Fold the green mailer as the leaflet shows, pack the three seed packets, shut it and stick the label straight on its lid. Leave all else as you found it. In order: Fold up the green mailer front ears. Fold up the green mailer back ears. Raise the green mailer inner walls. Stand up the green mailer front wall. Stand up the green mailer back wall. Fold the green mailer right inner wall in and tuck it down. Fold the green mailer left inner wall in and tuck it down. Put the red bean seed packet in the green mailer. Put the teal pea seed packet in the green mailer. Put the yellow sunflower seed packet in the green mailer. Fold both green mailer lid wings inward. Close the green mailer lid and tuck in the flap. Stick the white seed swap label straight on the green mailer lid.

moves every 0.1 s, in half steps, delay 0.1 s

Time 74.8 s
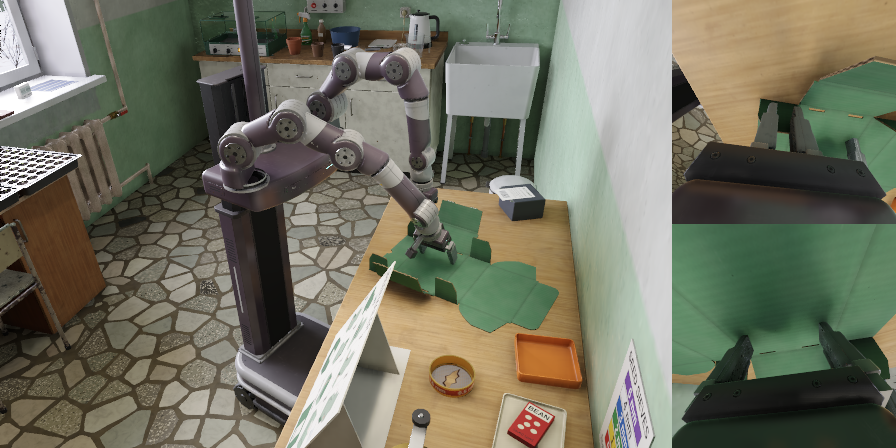C532 R568734580529588538420501560093e501637564 L556724608500600500580500441021e540599617

L507470512
L498454504500500500509
L489464496
L485486494500500500522
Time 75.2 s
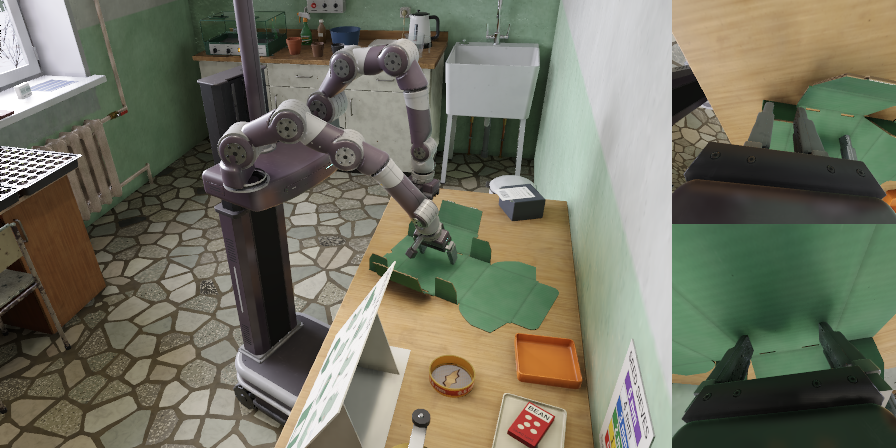C532 R568734580529588538420501560093e501637564 L557718610500600500580500441030e539594620

L484500492
L485502494500500500523
L489502496
hold
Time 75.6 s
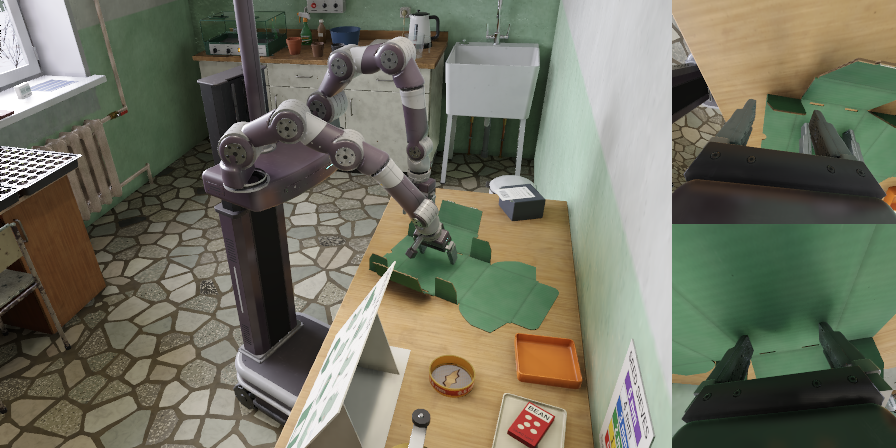C532 R568734580529588538420501560093e501637564 L553717609500600500580500441075e537592619

hold
hold
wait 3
L500500497
hold
